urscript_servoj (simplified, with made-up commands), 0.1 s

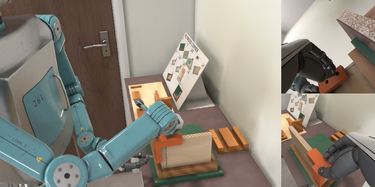R joints 53 8 -53 76 68 -67 13, 461 78 187, -43 32 -85, 70 71 -9, 22, tips 15 27 124, 21 66 125, 4 63 123. L joints 2 21 -61 94 -98 -42 24, 399 59 93, 96 29 0, -29 96 0, 1, tips 15 -39 124, 21 -48 124, 5 -62 126. Torso joints 405. Base. Camera 573 -736 816, -18 85 -50, 98 17 -8
right: servoj([0.9213, 0.1457, -0.9273, 1.3208, 1.1875, -1.1620, 0.2189])
right: rq_move(196)
right: set_thumb([0.015, 0.027, 0.124])
right: set_index([0.021, 0.066, 0.125])
right: set_middle([0.004, 0.063, 0.123])
left: servoj([0.0389, 0.3729, -1.0625, 1.6366, -1.7183, -0.7390, 0.4121])
left: rq_move(254)
left: set_thumb([0.015, -0.039, 0.124])
left: set_index([0.021, -0.048, 0.124])
left: set_middle([0.005, -0.062, 0.126])
set_torso([0.405])
set_base([0.000, 0.000, 0.0000])

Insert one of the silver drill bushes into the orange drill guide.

right: servoj([0.9141, 0.1457, -0.9319, 1.3058, 1.1864, -1.1637, 0.2134])
right: rq_move(181)
right: set_thumb([0.015, 0.028, 0.125])
right: set_index([0.021, 0.067, 0.125])
right: set_middle([0.003, 0.073, 0.128])
left: servoj([0.0495, 0.3990, -1.0562, 1.6530, -1.6893, -0.6970, 0.4142])
left: rq_move(255)
left: set_thumb([0.017, -0.058, 0.116])
left: set_index([0.020, -0.045, 0.122])
left: set_middle([0.005, -0.047, 0.118])
set_base([0.000, 0.000, -0.0002])
